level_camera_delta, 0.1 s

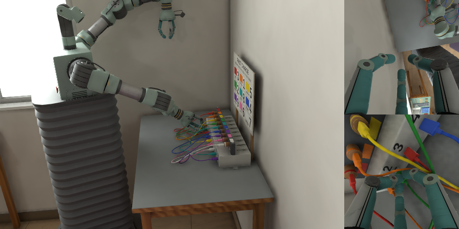R 114 864 1800, 79 61 6, -61 79 -1, 5, tips 0 -5 142, 13 1 145, -13 1 145. L -46 375 2044, 0 100 0, 37 0 -93, 30, tips 0 23 147, 20 -11 147, -20 -11 147. Camera 902, -3 39 92, 100 7 0

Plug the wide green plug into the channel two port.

R506500500500500500495t500502499i483497492m517496492 L500500500500500500501t500500500i501500500m500500500
